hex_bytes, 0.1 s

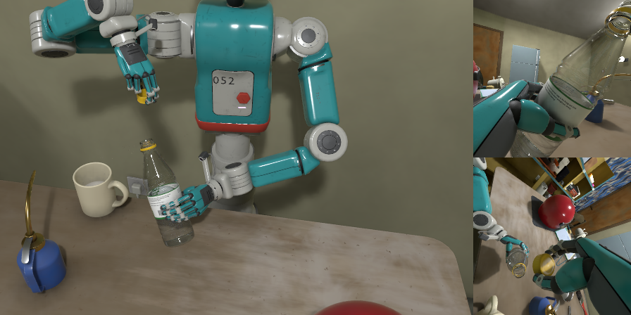R -149 429 687, 0 100 0, 59 0 -81, 27, tips 10 11 82, 16 48 83, 4 48 83, -6 28 40, -14 26 36. L -119 639 624, -95 26 -17, -3 49 87, 54, tips 12 3 83, 14 -62 84, 2 -61 83, -9 -60 81, -19 -60 72. Camera 739, 2 64 77, 100 -3 0

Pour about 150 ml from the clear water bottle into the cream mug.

7C57D67F57FD805828D108008008008008008008008008008008008008008008008227C88DD7F178A8B862F800800800800800800800800800800800800800800800
